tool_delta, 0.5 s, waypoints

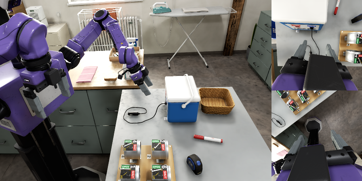R -268 354 464, 0 100 0, -42 0 -91, 94. L 24 588 845, 46 89 -6, -19 4 -98, 67. Base. Camera 805, -4 58 82, 100 7 0

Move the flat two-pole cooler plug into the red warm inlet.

R500501500 L467483600506531486473 B500500500
